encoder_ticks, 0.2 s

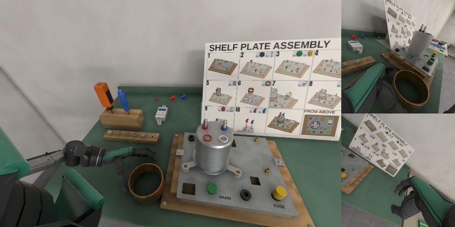R joints 100 88 -59 117 98 -82 12, 430 -333 332, 0 0 -100, 94 34 0, 31, tips 15 24 124, 24 70 126, 6 70 125, -10 40 66, -22 39 59. L joints 107 130 -136 123 141 -43 -40, 262 297 33, -5 -80 -60, -99 10 -5, 96, tips 15 22 117, 21 -115 118, 4 -116 120, -13 -117 116, -28 -114 96. Torso joints 230. Base. Head 34 33. Camera 135 50 491, 61 47 -64, 56 -83 -8
3184,3055,1374,3382,3166,1110,2180,31,15,24,124,24,70,126,6,70,125,-10,40,66,-22,39,59,3269,3525,503,3444,3655,1558,1594,96,15,22,117,21,-115,118,4,-116,120,-13,-117,116,-28,-114,96,230,0,0,2048,2439,2425

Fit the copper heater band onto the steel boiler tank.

3184,3056,1374,3382,3167,1110,2179,31,15,23,124,24,70,126,6,70,125,-10,40,66,-21,39,59,3252,3558,497,3479,3647,1600,1599,96,15,22,117,21,-115,118,4,-116,119,-13,-117,116,-28,-114,96,230,0,0,2048,2439,2425
